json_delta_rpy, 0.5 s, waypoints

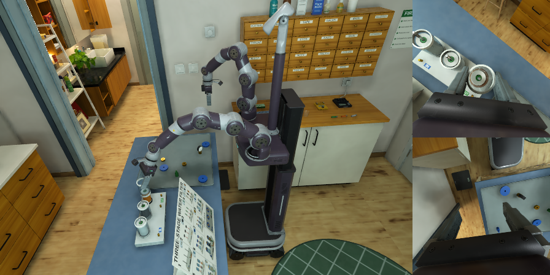R 300 -369 301, 0 0 -100, 0 100 0, 94. L 684 278 182, 46 27 -85, 50 -87 -1, 56. Base. Camera 308 1186 1111, 2 -81 -59, -100 3 -6

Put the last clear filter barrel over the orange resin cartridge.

{"right": {"position": {"x": -0.3, "y": -0.1, "z": 0.0}}, "left": {"position": {"x": 0.4, "y": -0.4, "z": -49.2}, "rotation": {"roll": 0.0, "pitch": -0.2, "yaw": -0.1}, "grip": 0.53}, "base": {"forward": 0.1, "left": 0.0, "turn_left": 0.0}}
